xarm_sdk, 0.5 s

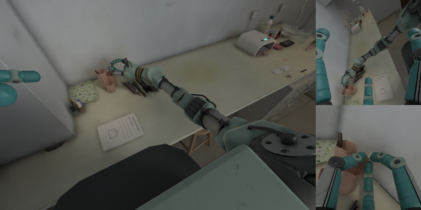R 757 -112 116, 76 65 -4, 64 -75 -14, 8, tips 0 -13 147, 10 6 146, -10 6 146. L 301 44 493, 1 -96 -26, -100 -1 -2, 142, tips 0 82 147, 71 -41 147, -71 -41 147. Head -28 51. Camera 94 -35 572, 55 -29 -78, -46 -89 0
right.set_servo_cartesian([756.5, -112.0, 115.6, -105.3, -81.9, -34.0])
right.set_gripper_position(49)
right.move_thumb(0.0, -13.3, 146.8)
right.move_index(9.9, 6.1, 146.2)
right.move_middle(-9.8, 6.0, 145.9)
left.set_servo_cartesian([300.9, 43.7, 492.9, -176.2, -74.6, -93.1])
left.set_gripper_position(850)
left.move_thumb(0.0, 82.0, 146.6)
left.move_index(71.1, -41.0, 146.5)
left.move_middle(-71.1, -41.1, 146.5)
head.move(-27.6, 51.0)

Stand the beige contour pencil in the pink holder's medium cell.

right.set_servo_cartesian([752.0, -115.6, 120.6, -105.4, -81.9, -33.9])
right.set_gripper_position(80)
right.move_thumb(0.0, -16.2, 147.2)
right.move_index(12.8, 7.4, 146.4)
right.move_middle(-12.9, 7.4, 146.2)
left.set_servo_cartesian([300.9, 43.6, 492.9, -176.1, -74.6, -93.2])
